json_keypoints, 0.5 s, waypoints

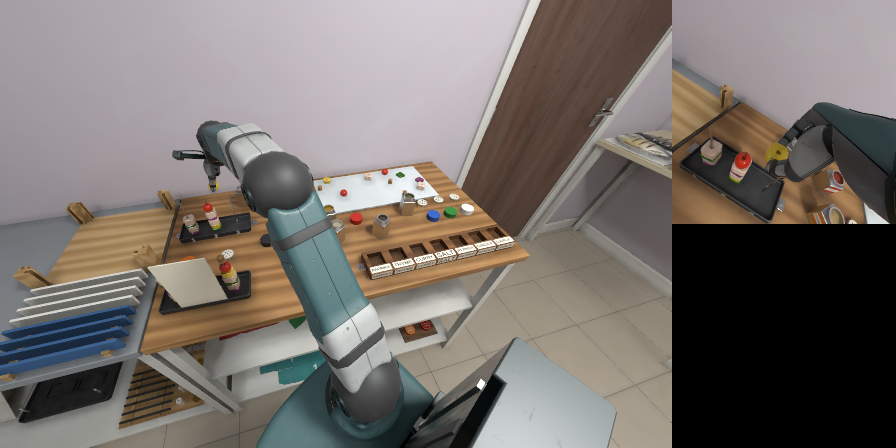R 764 -38 1053, 11 25 -96, 90 -43 0, 14, tips 15 25 124, 15 65 126, 6 45 63. Base. Head -42 44. Camera 1 118 1521, 54 -48 -69, -67 -74 0
{"arm": {"points": [750.4, -67.7, 1168.9, 748.6, -30.6, 1053.5, 779.6, -45.4, 1053.4], "thumb": [15.2, 25.3, 124.5], "index": [15.0, 64.7, 125.6], "middle": [6.4, 44.8, 62.8]}, "base": [0.0, 0.0, 0.000], "head": [-0.731, 0.767]}

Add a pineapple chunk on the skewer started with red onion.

{"arm": {"points": [798.3, 23.8, 1170.5, 798.6, 58.6, 1055.2, 818.0, 52.4, 1055.1], "thumb": [15.6, 35.1, 122.5], "index": [16.1, 56.4, 123.1], "middle": [6.4, 44.8, 62.7]}}
